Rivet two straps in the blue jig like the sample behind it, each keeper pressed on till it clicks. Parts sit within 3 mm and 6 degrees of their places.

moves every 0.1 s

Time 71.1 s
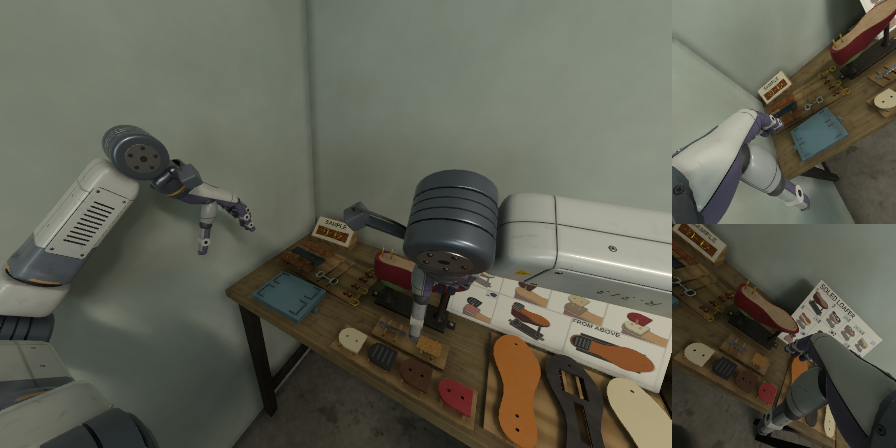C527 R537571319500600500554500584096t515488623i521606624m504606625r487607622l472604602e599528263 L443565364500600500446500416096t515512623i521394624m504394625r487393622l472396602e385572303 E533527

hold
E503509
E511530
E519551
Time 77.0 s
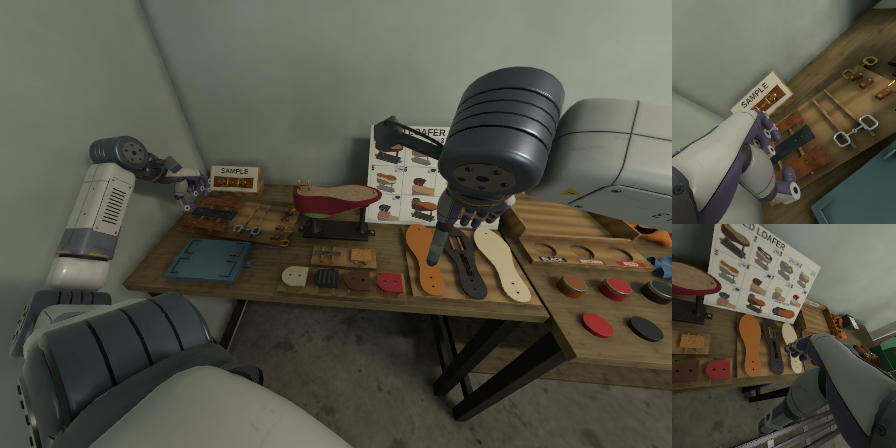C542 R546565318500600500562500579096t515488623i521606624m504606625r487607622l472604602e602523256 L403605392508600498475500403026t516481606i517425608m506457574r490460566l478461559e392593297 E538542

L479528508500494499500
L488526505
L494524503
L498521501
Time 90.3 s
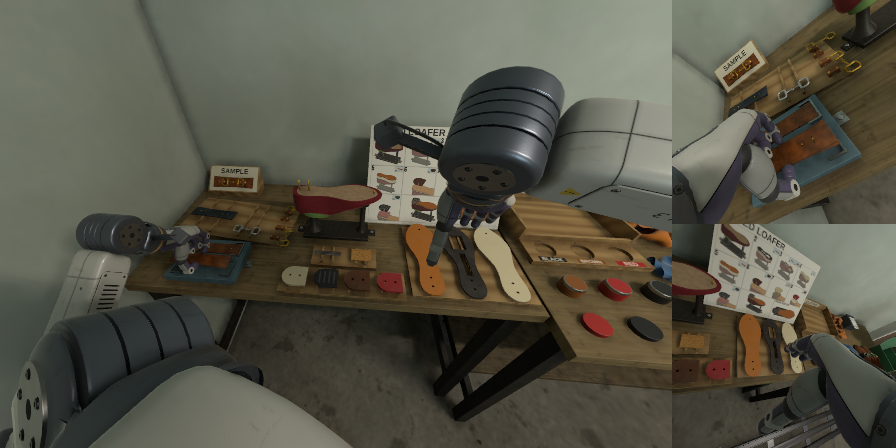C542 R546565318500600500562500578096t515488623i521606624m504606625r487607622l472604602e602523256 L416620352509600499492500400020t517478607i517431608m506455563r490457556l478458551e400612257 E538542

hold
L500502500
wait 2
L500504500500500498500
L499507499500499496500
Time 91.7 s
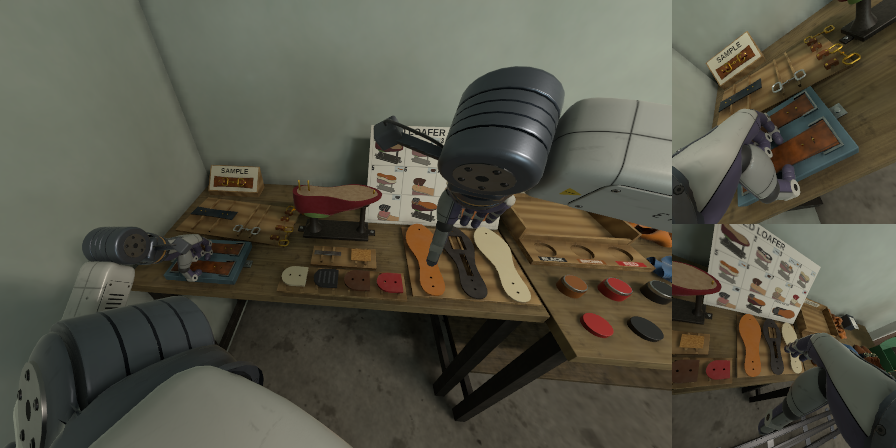C542 R546565318500600500562500579096t515488623i521606624m504606625r487607622l472604602e602523256 L416626351513599499492500400020t517478607i517431608m506455563r490457556l478458551e403615254 E538542

Lt500504500i500497500
Lt498505500i500495500
Lt499504500i499495500m500500501r500500501l500500501
Lt500501500m500501505r500500503l501502503
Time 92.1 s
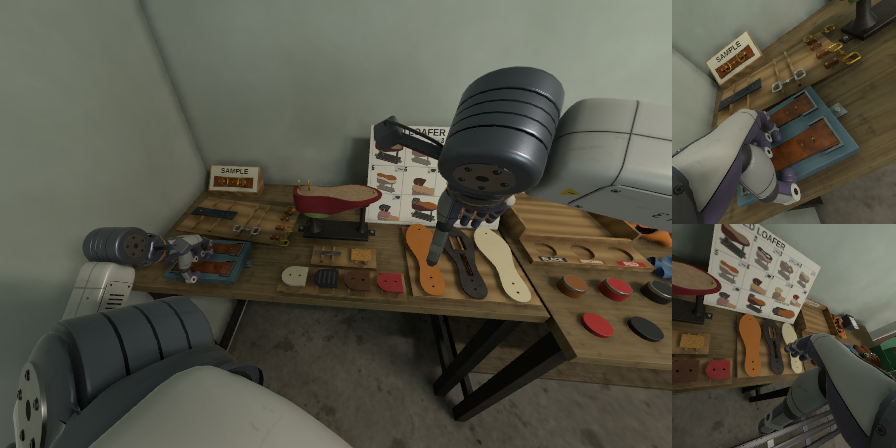C542 R546565318500600500562500579096t515488623i521606624m504606625r487607622l472604602e602523256 L416627351513599499492500400027t516482607i517426608m506455563r490457556l478458551e404615254 E538542

Lt500499500m500500506r500501504l500501503
Lm500500506r500502507l501502505
Lm500500506
Lm500501505r500500503l500500503
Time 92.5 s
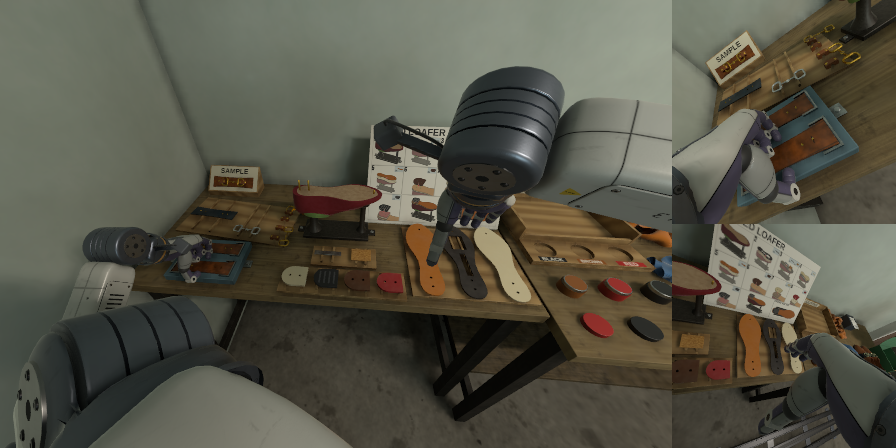C542 R546565318500600500562500579096t515488623i521606624m504606625r487607622l472604602e602523256 L416627351513599499492500400026t516482607i516425608m506456571r490459563l478461557e403615254 E538542

Lr500500502l500500502
Lr500500502
hold
L500495500l501500501
L501486501
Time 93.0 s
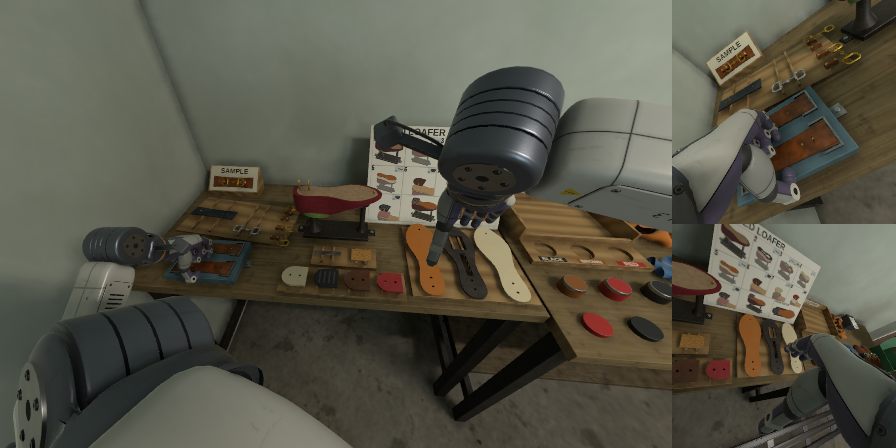C542 R546565318500600500562500579096t515488623i521606624m504606625r487607622l472604602e602523256 L416626351513599499492500400026t516481607i516425608m506457574r490459566l478461559e403615254 E538542

L506480509500503500500t500498499i500502499
L515481522501509501500t501496498i501505498m500500498r500500499l500500499
L524487535501514502500t500499499i500502499m500499500r500501500l500501500
L530494543501517502500i500499500m500500501l500500501
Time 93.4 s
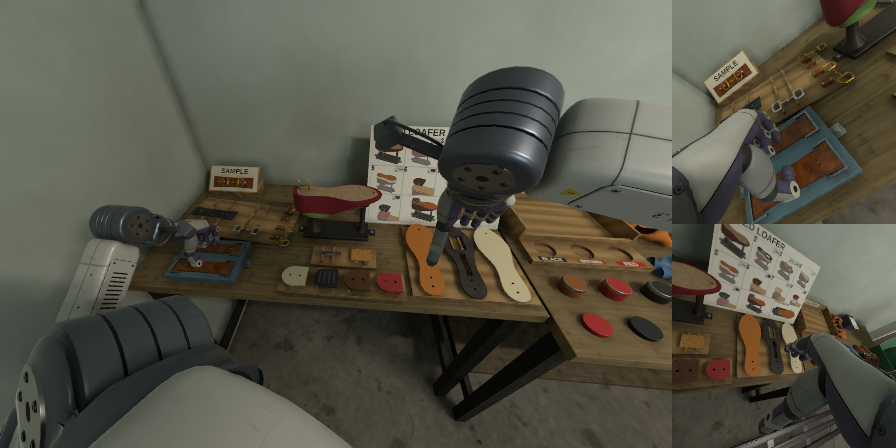C542 R546565318500600500562500578096t515488623i521606624m504606625r487607622l472604602e602523256 L421619359511599498481500402021t516479606i517428607m506457573r490459565l479461559e398611266 E538542

L533499547501518502500t500501501
L533500547502519502500i500499501
L533500548502519502500
L533501547502519502500
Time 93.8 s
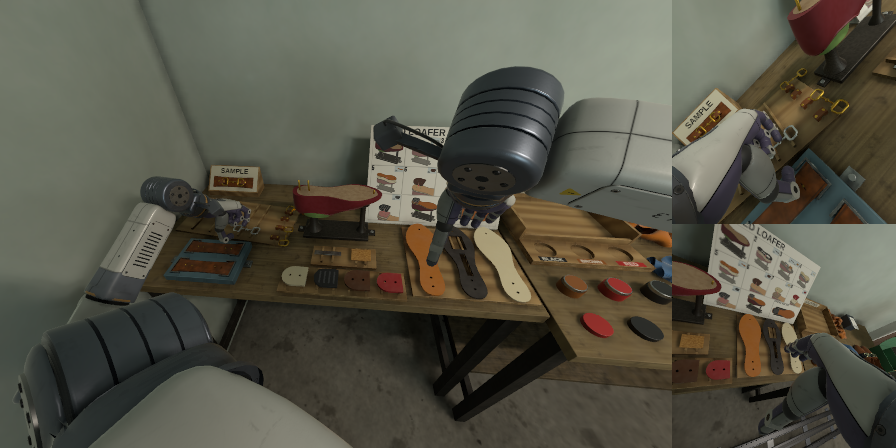C542 R546565318500600500562500578096t515488623i521606624m504606625r487607622l472604602e602523256 L435618378507600497456501410023t516480607i517426608m506457574r490460566l478461560e396604288 E538542

L534501548502519502500
L534500547502519502500
L533500546502518502500
L530500542503517501500
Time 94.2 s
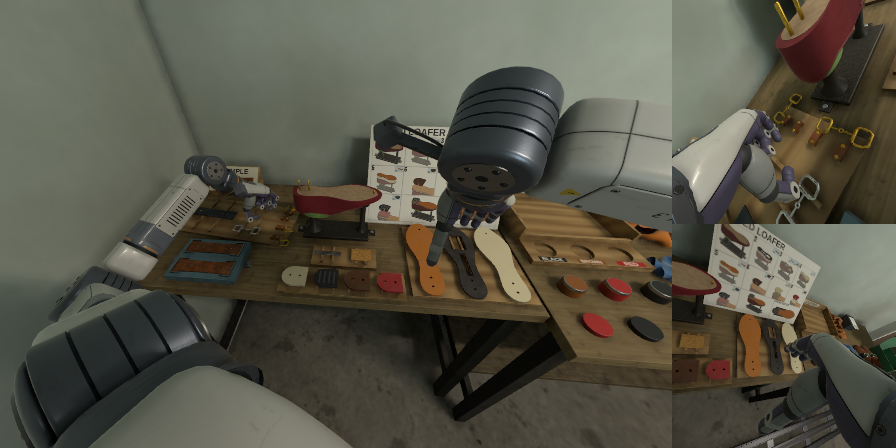C542 R546565318500600500562500578096t515488623i521606624m504606625r487607622l472604602e602522256 L448619398503600497433500426023t516480607i517426608m506457574r490460566l478461560e399592310 E538542

L527500539502515501500
L525501536502514501500
L523502534502514501500
L520507525502511501500
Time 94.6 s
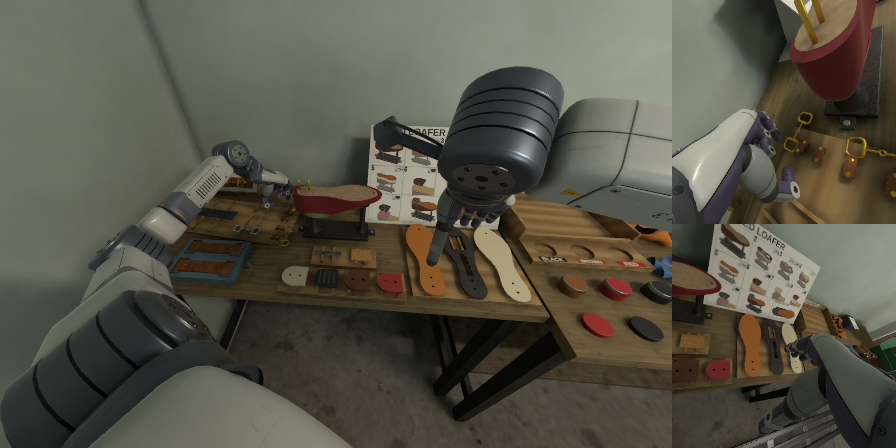C542 R546565318500600500562500578096t515488623i521606624m504606625r487607622l472604602e602522256 L458619413500600499419500441023t516480607i517426608m506457574r490460566l478461560e409586326 E538542

L513511515
L505510506501502500500
L501505502
hold
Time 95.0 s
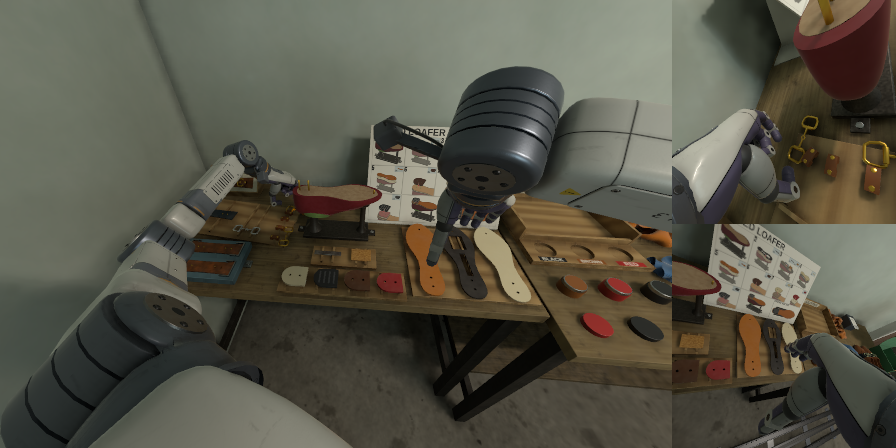C542 R546565318500600500562500579096t515488623i521606624m504606625r487607622l472604602e602523256 L461622417500600500416500446023t516480607i517426608m506457574r490460566l478461560e415587330 E538542

hold
hold
L502506499
L503512498500499500500
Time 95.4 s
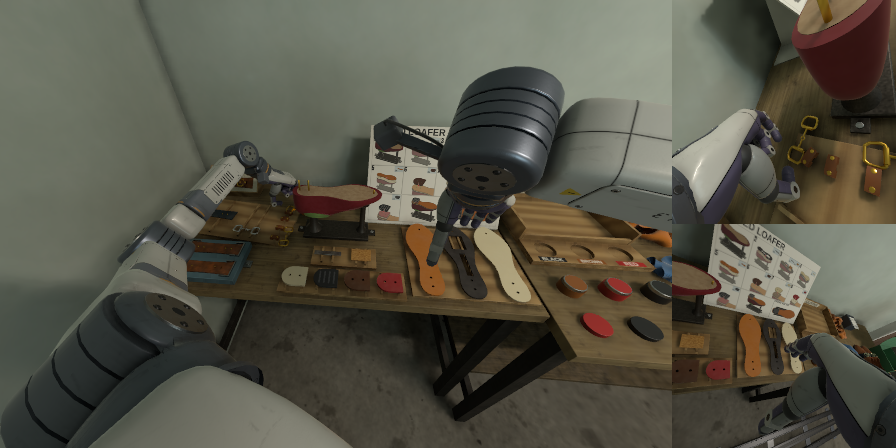C542 R546565318500600500562500579096t515488623i521606624m504606625r487607622l472604602e602523256 L462623417500600500416500446023t516480607i517426608m506457574r490460566l478461560e415588330 E538542

L503514498e499503498
L501512499
L500511500
L500510500
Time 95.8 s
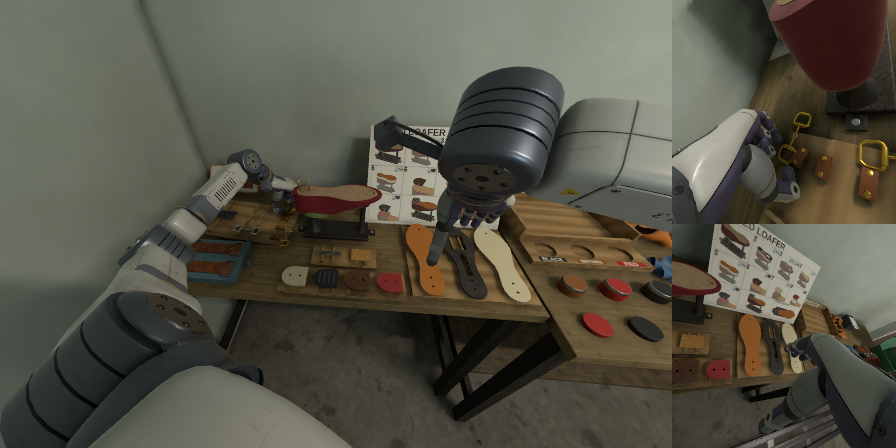C542 R546565318500600500562500579096t515488623i521606624m504606625r487607622l472604602e602523256 L463628416500600500416500445023t516480607i517426608m506457574r490460566l478461560e415589329 E538542

L500506501
hold
hold
Lt501495500i501505500
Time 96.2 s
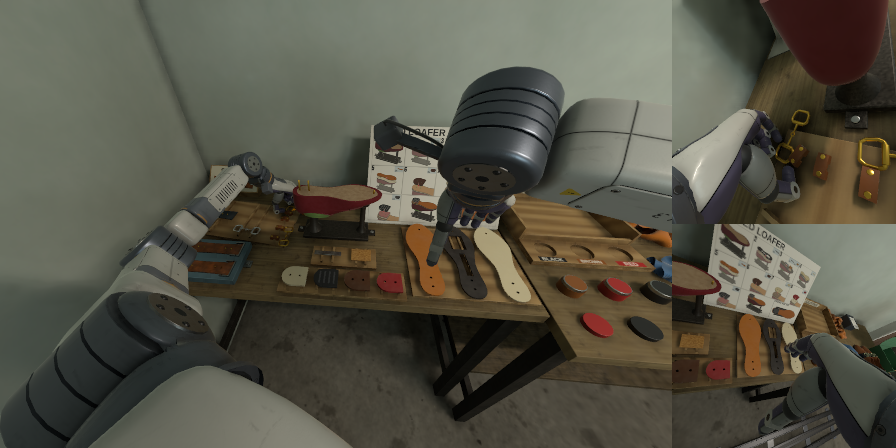C542 R546565318500600500562500578096t515488623i521606624m504606625r487607622l472604602e602523256 L463630417500600500416500445023t516480606i517426608m506457574r490460566l478461560e416590329 E538542

hold
Li501505500
Li500504500
Lt500498500i499500500
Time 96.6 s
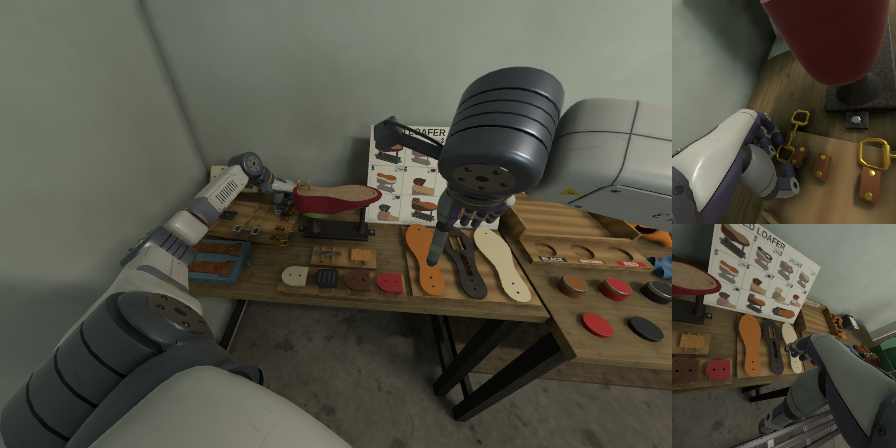C542 R546565318500600500562500579096t515488623i521606624m504606625r487607622l472604602e602523256 L463630417500600500416500445016t517475607i517431608m506457574r490460566l478461560e416590329 E538542

Lt500502500i500502499l500500499
Lt500499499i501504498m500500498r500499498l501500498
Lt500500499m500500497r500500497l501500497
Lm500500497r500500497
